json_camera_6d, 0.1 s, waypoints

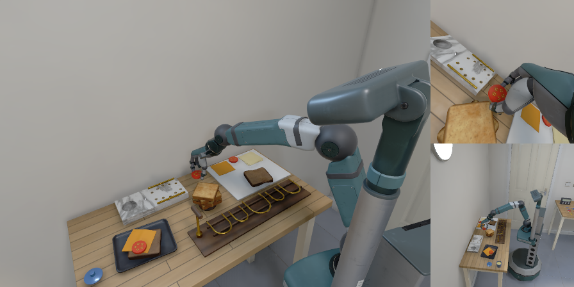R -70 119 1035, -10 91 40, -62 -37 69, 28, tips 15 18 125, 15 77 125, 6 43 71. Camera 731, -4 -86 -50
{"arm": {"position": [-0.070, 0.119, 1.035], "rotation": [-0.776, 0.179, -0.605, -0.622, -0.375, 0.688], "gripper": 0.028, "thumb": [0.015, 0.018, 0.125], "index": [0.015, 0.077, 0.125], "middle": [0.006, 0.043, 0.071]}}

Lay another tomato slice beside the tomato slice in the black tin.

{"arm": {"position": [-0.127, 0.151, 0.989], "rotation": [-0.744, 0.190, -0.641, -0.660, -0.358, 0.660], "gripper": 0.024, "thumb": [0.015, 0.021, 0.124], "index": [0.015, 0.075, 0.125], "middle": [0.006, 0.043, 0.072]}}
